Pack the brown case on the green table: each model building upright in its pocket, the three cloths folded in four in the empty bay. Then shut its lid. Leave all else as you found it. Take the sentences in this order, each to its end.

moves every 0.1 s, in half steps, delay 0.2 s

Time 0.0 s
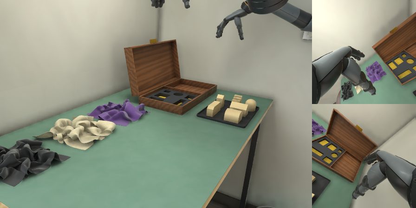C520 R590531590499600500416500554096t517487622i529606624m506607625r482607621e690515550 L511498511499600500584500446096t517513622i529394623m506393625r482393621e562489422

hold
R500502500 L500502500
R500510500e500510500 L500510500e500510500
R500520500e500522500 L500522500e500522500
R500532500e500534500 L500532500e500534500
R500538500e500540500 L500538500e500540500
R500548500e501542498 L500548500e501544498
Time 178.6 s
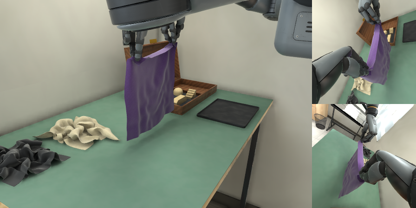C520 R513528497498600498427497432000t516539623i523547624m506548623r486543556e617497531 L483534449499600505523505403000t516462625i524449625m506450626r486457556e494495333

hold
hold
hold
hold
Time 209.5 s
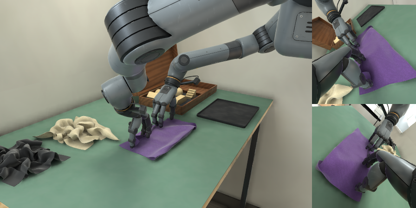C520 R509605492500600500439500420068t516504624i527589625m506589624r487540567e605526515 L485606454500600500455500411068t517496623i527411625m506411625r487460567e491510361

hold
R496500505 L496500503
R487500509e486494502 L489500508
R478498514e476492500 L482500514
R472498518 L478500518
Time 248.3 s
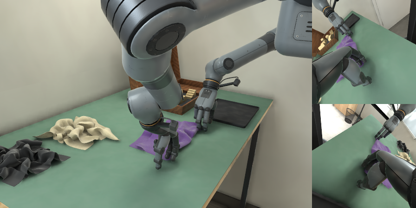C520 R550605487504600507447508416046t517516623i526578625m506577624r487540566e635513522 L506606420496600493447492416051t517487624i527420625m506419625r487460567e495502335

hold
Lm500502500
hold
hold
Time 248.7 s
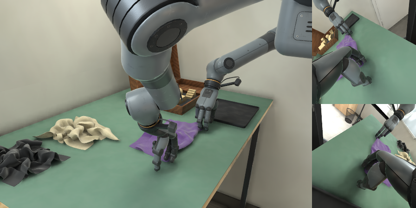C520 R551606488504600507446508416046t517516623i526578625m506578624r487540566e636513522 L505606419496600493447492416051t517487624i527420625m506419625r487460567e495501334

L499502497
R503500504 L497502496
R504500506 L496502494
R505502509m500498501 L494502493m500503500
R505502509 L494502490
R505500509 L494500490
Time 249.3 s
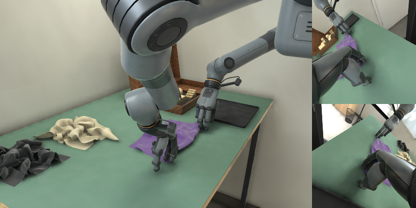C520 R551606489504600507447508416046t517516623i526578625m506578624r487540566e636512522 L505606418496600493447492416051t517487624i527420625m506419625r487460567e495501334

R506502510 L493500492
R506502507 L495502496
R504502506m500498499 L497502496
R503502504 Lm500501500
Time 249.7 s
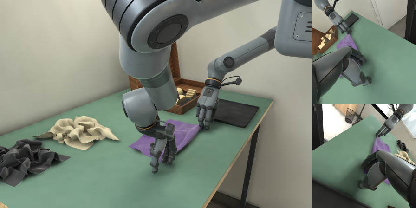C520 R552605490504600507447508416046t517516623i526578625m506578625r487540566e637511522 L503606416496600493447492416050t517487624i527420625m506421625r487460567e495500333

Rm500498499 Lm500501500
Lm500501500
Lm500499500
R498494499 L498494499m500499500
R500484500 L500484500
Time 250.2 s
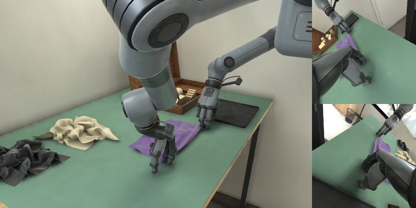C520 R553606491504600507447508416045t517516623i526578625m506577624r487540566e637511522 L503606416496600493447492416050t517487624i527420625m506421624r487460567e495499333

R500470500m500501500 L499470502
R498458499 L499456502
R487454499500502500500 L489452506
R472462502499506502500 L469460514503500499500
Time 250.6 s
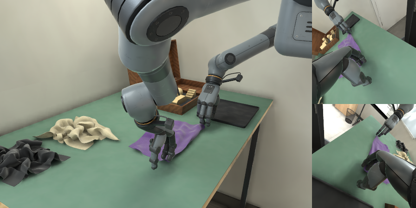C520 R553601491504600507447508416045t517516623i526578625m506577624r487540566e638509523 L503602416496600492447491416050t517487624i527420625m506420624r487460567e495497332

R455470506496510503500 L456472523
R446476508496512503500 L447476528504500497500
R443480509496514503500 L445478527
R443480509496514503500 L445478527504500497500
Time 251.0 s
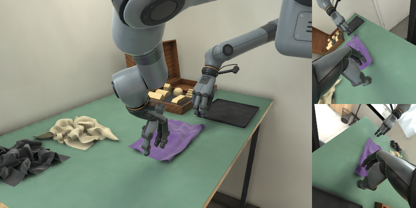C520 R546593492503600505442506419046t517516623i526578625m506577624r487540566e636506524 L496594419496600494447493415050t517487624i527420625m506420624r487460567e494493332

R444480507496514503500 L445480527504500497500
R444480507498514504500 L445480527504500497500
R446480508498512504500 L448480526504500497500e488498525
R448480507496512503500 L449480524504500500500
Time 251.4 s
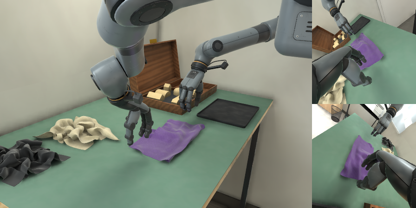C520 R533589493502600503434503425046t517516623i526578625m506577624r487540566e630510525 L484589425499600497447497415050t517487624i527420625m506420624r487460567e492493336

R455484506496510503500 L456482523503500499500
R467488504499508502500 L470488517
R481492502 L482492509502500501500
R493496501 L492496503502500501500
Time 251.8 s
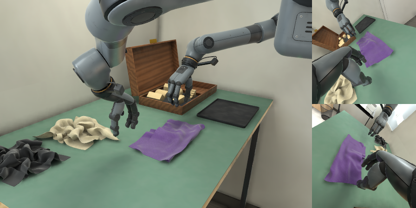C520 R523585495501600500428501431046t517516623i526578625m506577624r487540566e624513524 L474585431500600499447499415050t517487624i527420625m506420624r487460567e490493341

hold
hold
hold
R506504496 L504504506
R513510495501498498500 L508510515503500499500
